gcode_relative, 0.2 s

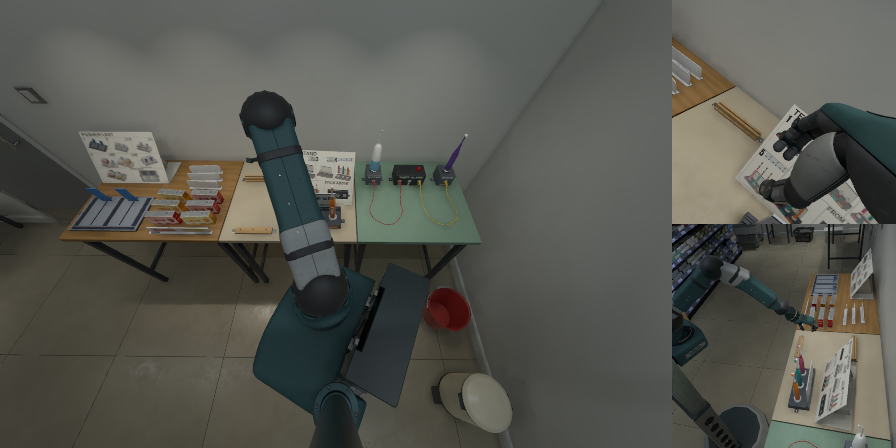R 548 -424 346, 18 11 -98, 52 -85 0, 36, tips 15 21 124, 24 72 126, 6 73 125. Base. Head -64 57. Camera -30 110 1055, 24 -48 -84, -90 -44 0

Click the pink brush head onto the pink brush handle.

G91 G1 X0.0 Y0.0 Z0.0 A0.0 B0.0 C0.0 S36.0
M100 (base) -48.8 0.0 0.1
